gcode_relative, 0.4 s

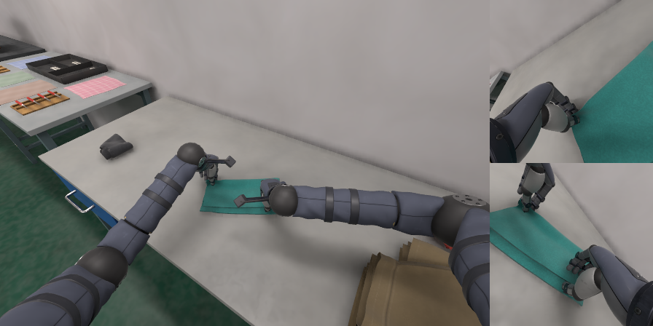R 566 -69 823, 14 1 -99, 99 6 14, 25, tips 15 27 124, 21 66 125, 4 67 125, -12 67 121, -28 69 109. L 669 113 828, 0 -1 -100, -99 13 0, 1, tips 15 -34 125, 21 -51 126, 5 -50 127, -13 -47 122, -28 -49 109. Base. Head 0 42. Camera 134 0 1387, 74 0 -67, 0 -100 0

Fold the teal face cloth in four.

T1 G91 G1 X0.1 Y-0.3 Z-2.6 A0.0 B0.0 C-0.5 S25.4
T2 G91 G1 X0.0 Y0.0 Z0.0 A0.0 B0.0 C0.0 S0.0
